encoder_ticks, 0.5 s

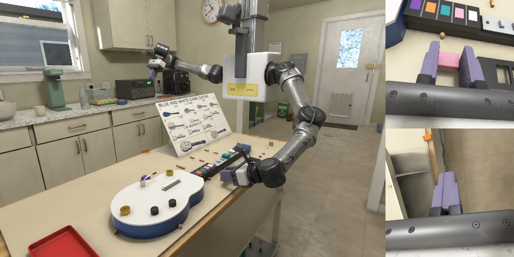R joints 135 72 -116 121 88 -76 -138, 479 -361 398, 52 2 -85, 10 -99 4, 0. L joints 52 38 -62 48 141 -75 76, 618 280 54, 8 -94 -32, -100 -8 0, 29. Torso joints 399. Base. Camera 1206 703 436, -68 -69 -27, -71 71 -3
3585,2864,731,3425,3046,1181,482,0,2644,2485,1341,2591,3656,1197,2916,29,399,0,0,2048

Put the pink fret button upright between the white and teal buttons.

3585,2864,731,3425,3046,1182,483,0,2638,2464,1347,2549,3657,1180,2894,0,399,0,0,2048
